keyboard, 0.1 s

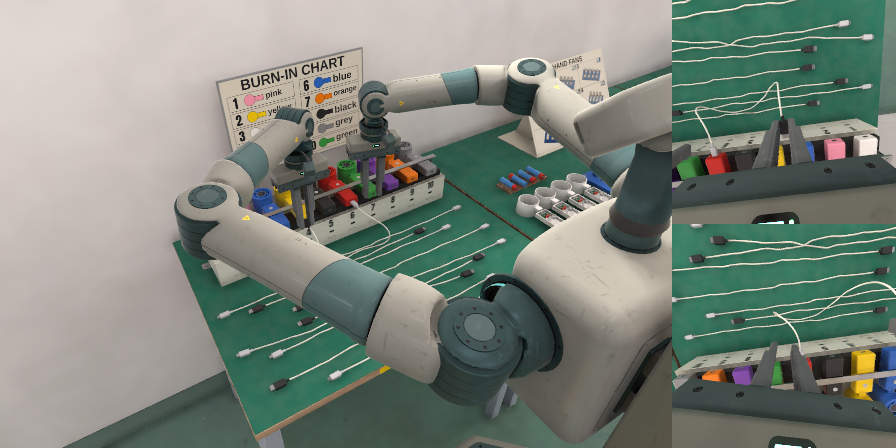R 61 689 1003, -2 100 2, -97 -2 -22, 25. L -112 689 886, 0 100 -1, -87 0 -50, 16. Base. Camera 1657, -3 62 78, 100 5 0

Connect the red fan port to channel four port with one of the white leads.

R> d7 w1 e4 L> d4 f17 w5 x16
